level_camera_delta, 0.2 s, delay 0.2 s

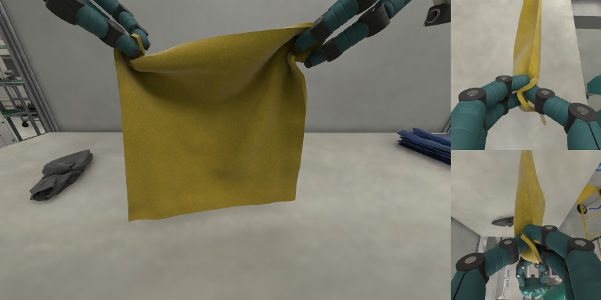R 99 -29 221, -72 69 7, -3 7 -100, 0, tips 0 -4 142, 12 6 144, -12 7 145. L -108 -30 219, 72 69 7, 3 7 -100, 0, tips 0 6 143, 12 -4 144, -12 -8 145. Base. Head 0 25. Camera 1058, 0 42 91, 100 0 0

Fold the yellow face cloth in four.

R501513490493497500500t500523486i500481490m500480490 L500514490493504499500t500477485i500516491m500522489 B500500500
